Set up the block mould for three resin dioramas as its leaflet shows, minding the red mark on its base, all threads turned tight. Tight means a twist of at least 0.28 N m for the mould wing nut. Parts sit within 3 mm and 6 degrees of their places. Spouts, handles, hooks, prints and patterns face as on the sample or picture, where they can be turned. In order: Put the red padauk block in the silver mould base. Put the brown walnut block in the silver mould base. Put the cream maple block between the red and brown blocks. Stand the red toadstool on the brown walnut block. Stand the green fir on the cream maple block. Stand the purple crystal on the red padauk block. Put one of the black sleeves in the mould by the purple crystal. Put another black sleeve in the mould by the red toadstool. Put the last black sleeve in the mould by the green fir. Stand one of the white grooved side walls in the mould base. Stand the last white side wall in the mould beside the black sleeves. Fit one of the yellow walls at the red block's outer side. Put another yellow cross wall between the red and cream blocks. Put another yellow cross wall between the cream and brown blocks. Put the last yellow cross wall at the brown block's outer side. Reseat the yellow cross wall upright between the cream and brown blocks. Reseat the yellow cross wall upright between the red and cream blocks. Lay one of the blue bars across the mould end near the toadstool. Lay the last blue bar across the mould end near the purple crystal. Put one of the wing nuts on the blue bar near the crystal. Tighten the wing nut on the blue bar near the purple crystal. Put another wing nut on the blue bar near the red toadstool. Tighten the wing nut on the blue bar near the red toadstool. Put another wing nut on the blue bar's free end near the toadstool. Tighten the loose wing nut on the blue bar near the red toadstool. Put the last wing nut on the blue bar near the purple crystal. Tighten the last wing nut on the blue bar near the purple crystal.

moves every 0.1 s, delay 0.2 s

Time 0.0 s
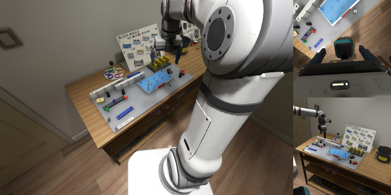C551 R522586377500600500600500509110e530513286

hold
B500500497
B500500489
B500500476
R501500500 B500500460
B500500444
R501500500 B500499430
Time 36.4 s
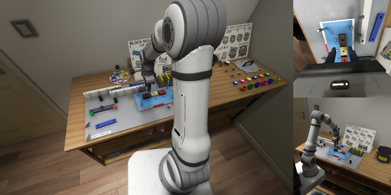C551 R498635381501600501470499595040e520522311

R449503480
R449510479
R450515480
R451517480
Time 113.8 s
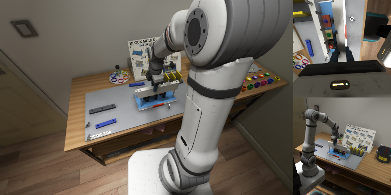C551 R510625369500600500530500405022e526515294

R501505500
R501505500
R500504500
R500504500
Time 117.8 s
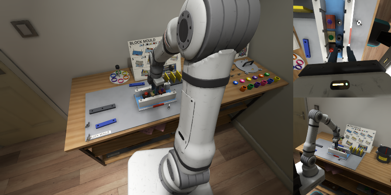C551 R512632378500600501551501414029e526519306

R513506545500463500500
R513506545501463500500
R512506545501462500500
R513506545500462500500
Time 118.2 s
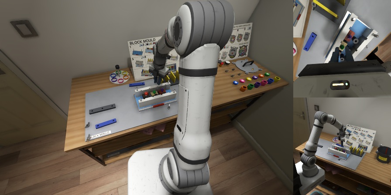C551 R518634396500600500588500452020e527526321

R512507545500463500500
R512511543501465500500
R511514538501468500500
R507515525501479500500
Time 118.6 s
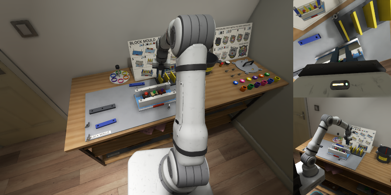C551 R523637415500600499600500504020e529537335

R503514512501490500500
R501508503
R501503501500499500500
hold
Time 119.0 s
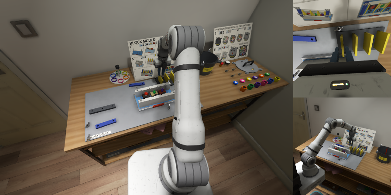C551 R526643424500600500595500530020e530544341

hold
hold
hold
hold
R499506500
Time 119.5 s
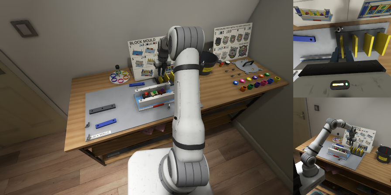C551 R526643425500600500595500530020e530544342

R499512500
R499516500
R500515500
R500509499
hold
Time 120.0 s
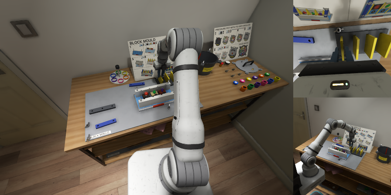C551 R526648425500600500595500530020e529546343

R500500500
R500500500500500500480
hold
hold
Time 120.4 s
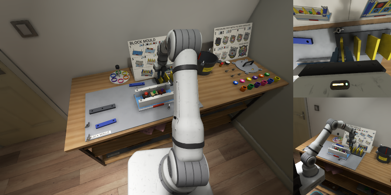C551 R526650425500600500595500530020e529546344

hold
hold
hold
hold
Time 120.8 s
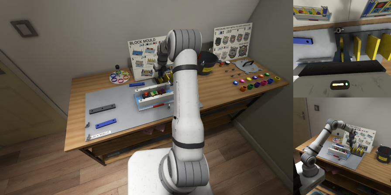C551 R526650425500600500595500530007e529546344

hold
R500491500
R500481500
R500467500
R500458500
R500453500
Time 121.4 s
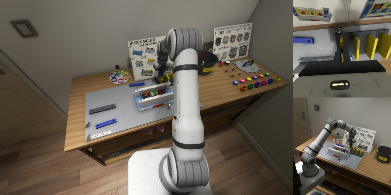C551 R526645425500600500595500530007e529544341

R500453498
R503457489
R507463476
R511479461
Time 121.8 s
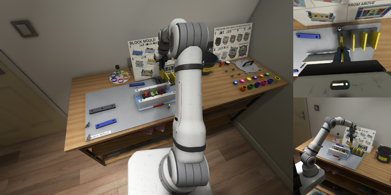C551 R526628424500600500595500530007e530539337

R513496451500501500500
R514508447
R514512449
R511515461
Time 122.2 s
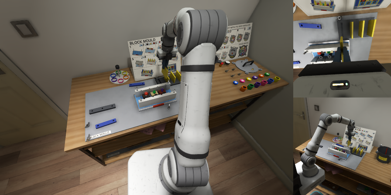C551 R530619407500600500596500530007e532525319

R507516475
R504514488
R502510495
R500506498
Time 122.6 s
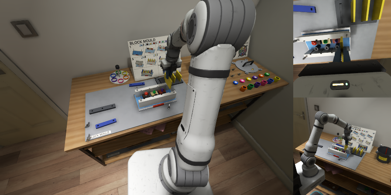C551 R534626392500600500596500530007e533521312

R500503500
R500501500
hold
hold
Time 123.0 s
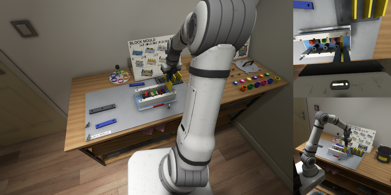C551 R534628392500600500596500529007e533522313

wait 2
R500501500
R499503500
R499505500
R500505499
R500505499
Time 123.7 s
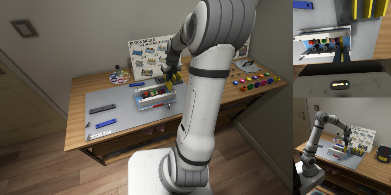C551 R534629392500600500596500529007e533522313

R500505500
R500505500
R500503500
hold
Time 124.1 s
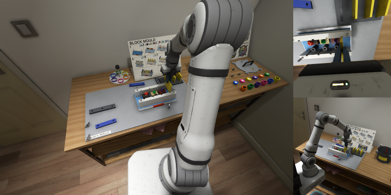C551 R534631392500600500596500529007e533522314

hold
R500505500
R500511500
R500518499
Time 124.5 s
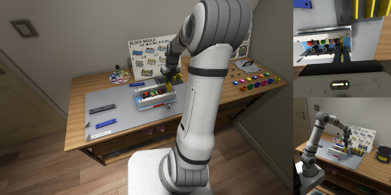C551 R534632392500600500596500529007e533523314

R500522500
R500522500
R500519500
R500513499501500501500
